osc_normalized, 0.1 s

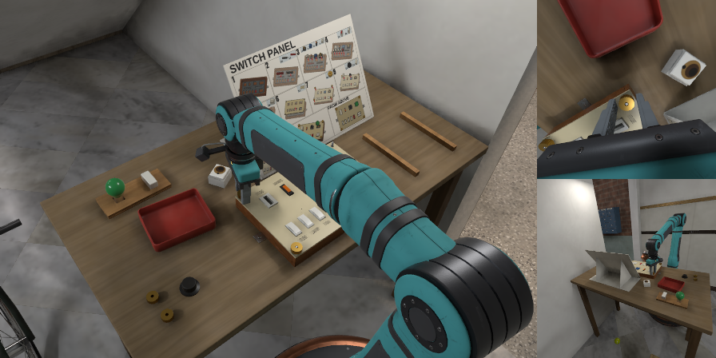R 479 -157 895, 0 1 -100, 85 -52 0, 34. Base. Camera -13 387 1710, 42 -55 -72, -78 -62 2

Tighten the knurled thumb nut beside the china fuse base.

[0.000, 0.000, 0.000, -0.005, 0.004, 0.321, 0.39, 0.000, 0.000, 0.000]
